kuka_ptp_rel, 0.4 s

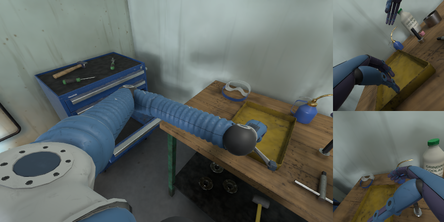R joints 52 42 -37 109 -115 54 -101, 766 -100 1123, 4 89 -45, 99 -9 -9, 116, tips 15 -27 139, 23 111 142, 6 111 142, -11 111 137. L joints 67 43 -81 137 11 -90 82, 593 69 965, 42 -3 -91, -90 8 -42, 27, tips 14 -20 144, 23 -62 142, 6 -62 142, -11 -63 137. Torso joints 390. Head 41 37. Camera 71 57 1449, 58 53 -62, 66 -75 -2

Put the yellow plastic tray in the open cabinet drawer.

L: PTP_REL {A1 -2.77, A2 0.59, A3 -1.31, A4 -0.92, A5 -3.64, A6 1.91, A7 0.55}
L: GRIP(19.0)
L: SET_thumb({thumb_x 0.9, thumb_y -7.9, thumb_z 0.0})
L: SET_index({index_x 0.0, index_y 4.9, index_z -1.7})
L: SET_middle({middle_x 0.0, middle_y 2.1, middle_z -0.7})
L: SET_ring({ring_x 0.0, ring_y 6.4, ring_z 0.0})
